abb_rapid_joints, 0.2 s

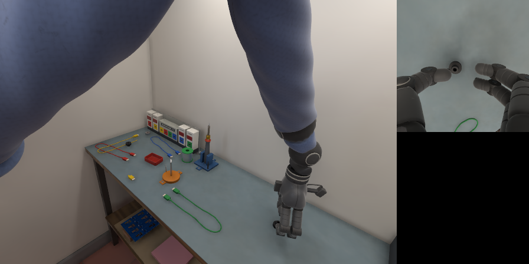R joints 22 137 -91 102 -26 31 -71, 27 -975 823, 0 -1 -100, -83 56 0, 40, tips 0 -32 159, 15 30 160, -15 31 160. Torso joints 513. Base. Camera -292 -547 1354, 83 -33 -45, -35 -94 4
MoveAbsJ [22.0,137.1,-90.8,101.9,-25.7,31.4,-70.7], vmax, fine, tool0;
g_MoveTo 40.1;
Set_thumb [0.0,-32.0,158.8];
Set_index [15.2,30.4,160.0];
Set_middle [-15.2,30.7,160.0];
Set_torso [513.0];
Set_base [0.0,0.0,0.0];

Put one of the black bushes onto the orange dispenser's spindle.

MoveAbsJ [21.3,136.7,-89.1,101.3,-26.4,32.0,-70.0], vmax, fine, tool0;
Set_thumb [0.0,-32.2,158.9];
Set_index [15.2,30.9,160.1];
Set_middle [-15.2,31.0,160.1];
Set_base [-0.1,0.0,0.0];
